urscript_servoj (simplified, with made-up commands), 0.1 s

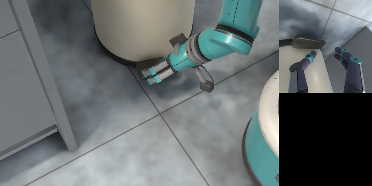R joints 70 93 88 -11 -47 -53, 274 -411 91, 45 -47 -76, 88 39 27, 44, tips 0 -30 122, 10 29 123, -10 29 123. Torso joints 63. Camera 566 61 948, -23 -44 -87, -87 50 -2
servoj([1.2162, 1.6225, 1.5277, -0.1878, -0.8254, -0.9236])
rq_move(149)
set_thumb([0.000, -0.030, 0.122])
set_index([0.010, 0.029, 0.123])
set_middle([-0.010, 0.029, 0.123])
set_torso([0.063])

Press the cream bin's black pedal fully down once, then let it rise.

servoj([1.2157, 1.6261, 1.5235, -0.1870, -0.8240, -0.9255])
set_thumb([0.000, -0.030, 0.123])
